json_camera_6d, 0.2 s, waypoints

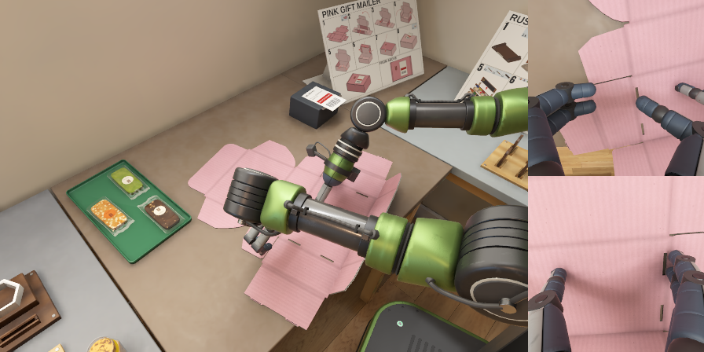R 149 49 893, -17 60 78, 50 -63 59, 126, tips 0 -75 146, 12 74 147, -12 74 147. L 24 130 769, -4 60 80, 75 -50 42, 46, tips 0 32 129, 12 -31 131, -12 -31 131. Base. Camera 692, 1 -70 -72
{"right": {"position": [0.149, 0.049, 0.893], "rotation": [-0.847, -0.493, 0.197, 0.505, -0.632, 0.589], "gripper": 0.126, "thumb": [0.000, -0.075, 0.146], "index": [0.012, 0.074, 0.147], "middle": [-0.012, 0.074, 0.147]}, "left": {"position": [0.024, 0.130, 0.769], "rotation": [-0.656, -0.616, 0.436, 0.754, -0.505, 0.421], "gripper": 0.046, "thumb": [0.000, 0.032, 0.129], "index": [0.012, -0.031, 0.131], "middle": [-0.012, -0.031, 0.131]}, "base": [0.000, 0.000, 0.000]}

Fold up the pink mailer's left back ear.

{"right": {"position": [0.151, 0.055, 0.899], "rotation": [-0.853, -0.485, 0.195, 0.497, -0.638, 0.588], "gripper": 0.117, "thumb": [0.000, -0.069, 0.148], "index": [0.012, 0.074, 0.147], "middle": [-0.012, 0.057, 0.152]}, "left": {"position": [0.004, 0.138, 0.779], "rotation": [-0.796, -0.471, 0.381, 0.604, -0.667, 0.436], "gripper": 0.046, "thumb": [0.000, 0.032, 0.129], "index": [0.012, -0.031, 0.131], "middle": [-0.012, -0.031, 0.131]}, "base": [0.000, 0.000, 0.000]}
